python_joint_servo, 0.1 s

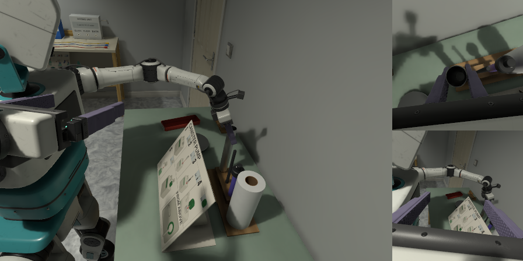R joints 65 59 1 124 -47 79 -3, 285 -136 572, 17 94 -30, 99 -16 6, 128. L joints 91 36 -85 73 -108 76 42, 677 250 230, 44 3 -90, 7 -100 0, 36. Torso joints 405. Base. Camera 474 -481 784, 5 81 -58, 100 0 9
right.servo_j([1.134, 1.028, 0.011, 2.164, -0.828, 1.371, -0.058])
right.gripper.move(0.128)
left.servo_j([1.583, 0.627, -1.479, 1.275, -1.892, 1.324, 0.736])
left.gripper.move(0.036)
torso.move(0.405)
base.move(0.000, 0.000, 0.000)

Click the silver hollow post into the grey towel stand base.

right.servo_j([1.135, 1.028, 0.012, 2.165, -0.828, 1.370, -0.057])
left.servo_j([1.651, 0.652, -1.449, 1.301, -1.853, 1.406, 0.717])
left.gripper.move(0.000)
